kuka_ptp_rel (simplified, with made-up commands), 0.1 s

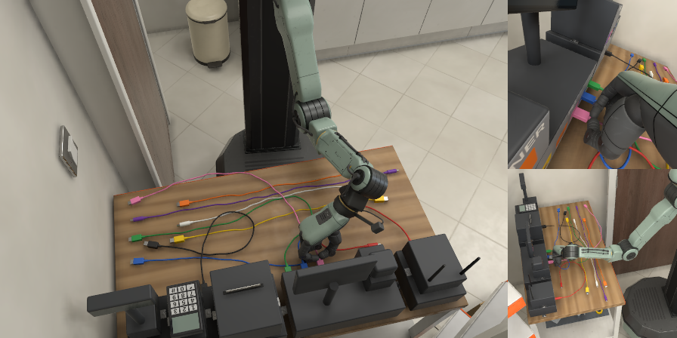R joints -13 33 82 -41 -99 90, 744 15 19, 31 0 -95, 11 -99 3, 0, tips 21 46 128, 25 64 131, 8 53 79, -13 50 71. Torso joints 573. Base. Camera 1149 -178 1108, -55 4 -84, 9 100 -2

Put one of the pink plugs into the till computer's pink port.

PTP_REL {A1 0.03, A2 0.03, A3 -0.08, A4 0.03, A5 0.04, A6 0.01}
GRIP(2.7)
SET_thumb({thumb_x 0.1, thumb_y -5.1, thumb_z 1.0})
SET_index({index_x -0.1, index_y 5.4, index_z 0.0})
SET_ring({ring_x 0.0, ring_y -1.1, ring_z 0.3})
SET_base({forward 0.3, left 0.0, turn_left 0.05})
